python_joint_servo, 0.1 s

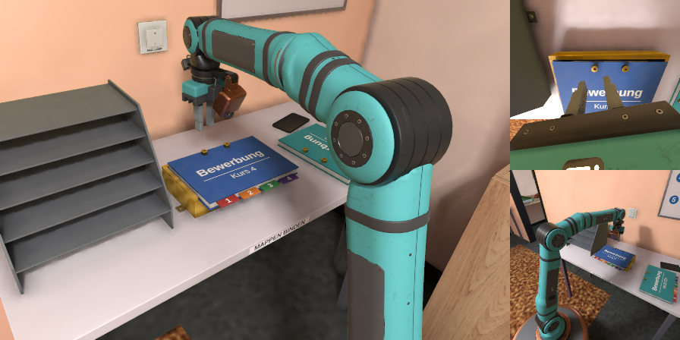R joints 15 13 85 0 82 158, 762 -188 172, 0 0 -100, 12 -99 0, 30. Base. Camera 60 382 641, 56 -62 -56, -70 -70 8
arm.servo_j([0.261, 0.220, 1.490, -0.001, 1.429, 2.758])
arm.gripper.move(0.030)
base.move(0.000, 0.000, 0.000)

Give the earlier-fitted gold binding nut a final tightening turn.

arm.servo_j([0.261, 0.219, 1.471, -0.001, 1.449, 2.758])
